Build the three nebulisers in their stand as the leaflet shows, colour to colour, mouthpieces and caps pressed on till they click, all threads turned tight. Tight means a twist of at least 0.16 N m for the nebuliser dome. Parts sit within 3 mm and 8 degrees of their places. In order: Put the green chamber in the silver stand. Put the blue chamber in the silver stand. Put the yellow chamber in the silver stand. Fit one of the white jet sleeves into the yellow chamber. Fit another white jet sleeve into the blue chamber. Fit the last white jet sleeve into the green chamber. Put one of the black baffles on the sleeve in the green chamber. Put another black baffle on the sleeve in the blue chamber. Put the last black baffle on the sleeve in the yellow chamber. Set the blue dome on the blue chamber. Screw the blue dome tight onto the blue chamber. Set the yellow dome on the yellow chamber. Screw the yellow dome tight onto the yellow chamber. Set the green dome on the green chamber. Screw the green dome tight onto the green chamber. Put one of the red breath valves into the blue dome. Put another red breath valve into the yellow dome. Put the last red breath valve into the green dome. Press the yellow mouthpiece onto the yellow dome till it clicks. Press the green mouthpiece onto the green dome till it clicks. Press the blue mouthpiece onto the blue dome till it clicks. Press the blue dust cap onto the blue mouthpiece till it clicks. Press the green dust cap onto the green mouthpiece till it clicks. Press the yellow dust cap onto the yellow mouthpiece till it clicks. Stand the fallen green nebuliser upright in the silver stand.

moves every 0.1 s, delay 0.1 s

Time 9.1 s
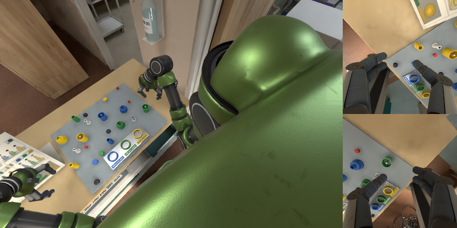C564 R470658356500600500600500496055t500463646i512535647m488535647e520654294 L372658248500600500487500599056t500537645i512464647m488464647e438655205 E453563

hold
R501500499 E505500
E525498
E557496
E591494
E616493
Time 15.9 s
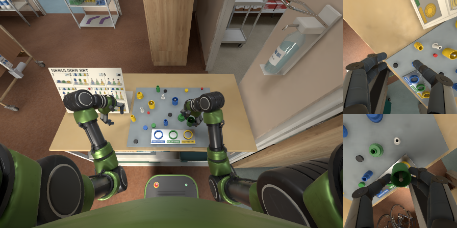C561 R521666332503600498581496442034t500475644i512526646m488526646e551656252 L424659334500600500564500577056t500537645i512464647m488464647e437656256 E500560

R449535479
R463540484
R478537490
R489530494
R496519497
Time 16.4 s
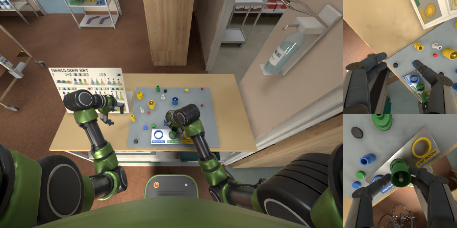C561 R501678324504600498581496442034t500475644i512526646m488526646e552657246 L424659334500600500564500577056t500537645i512464647m488464647e438656256 E500560

hold
hold
R500501499
hold
hold
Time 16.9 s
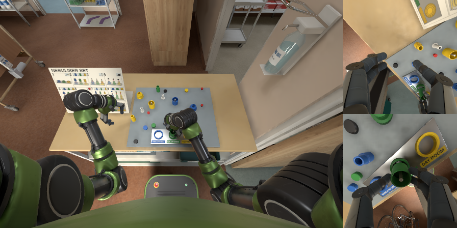C561 R500683324503600498581496442034t500475644i512526646m488526646e553657244 L424659334500600500564500577056t500537645i512464647m488464647e437656256 E500560

hold
R501500499
R501502499499500501500
R501504500
R501506500
R501507500
R500507499
